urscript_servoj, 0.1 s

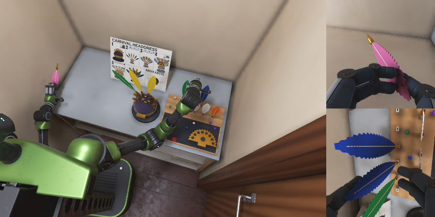R joints 50 41 104 34 -86 152, 555 -657 1015, 40 -18 -90, -90 11 -43, 57, tips 0 -38 145, 12 36 147, -12 36 146. L joints 7 -18 134 7 -43 -6, 558 263 947, 92 5 38, 38 1 -93, 0, tips 0 22 146, 12 13 123, -12 14 121. Torso joints 441. Base. Camera -46 -524 2022, 42 5 -91, 11 -99 0
servoj([0.8805, 0.7214, 1.8141, 0.5864, -1.4957, 2.6580]) # right
rq_move(140) # right
set_thumb([0.000, -0.038, 0.145]) # right
set_index([0.012, 0.036, 0.147]) # right
set_middle([-0.012, 0.036, 0.146]) # right
servoj([0.1286, -0.3154, 2.3301, 0.1160, -0.7582, -0.0982]) # left
rq_move(255) # left
set_thumb([0.000, 0.022, 0.146]) # left
set_index([0.012, 0.013, 0.123]) # left
set_middle([-0.012, 0.014, 0.121]) # left
set_torso([0.441])
set_base([0.000, 0.000, 0.0000])

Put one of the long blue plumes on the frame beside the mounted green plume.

servoj([0.8786, 0.7213, 1.8167, 0.5843, -1.4985, 2.6604]) # right
rq_move(141) # right
set_middle([-0.012, 0.037, 0.146]) # right
rq_move(254) # left
set_thumb([0.000, 0.008, 0.141]) # left
set_index([0.012, 0.015, 0.122]) # left
set_middle([-0.012, 0.017, 0.120]) # left
set_base([0.000, 0.000, 0.0002])
